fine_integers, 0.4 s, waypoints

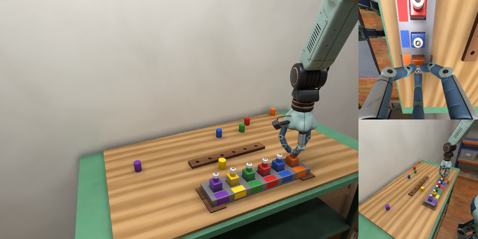R 375 -145 947, 1 -1 -100, 87 -48 1, 10, tips 0 -13 145, 12 7 145, -11 6 145. Base. Camera -115 401 1376, 87 -27 -42, -33 -94 -6
37545,-14539,94656,26971,15898,92,997,0,-1272,14532,1214,654,14529,-1076,626,14528,0,0,0

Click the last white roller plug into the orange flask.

37522,-14527,94621,26988,15904,65,0,0,127,13806,-657,-409,13385,720,-387,13436,1,15,0
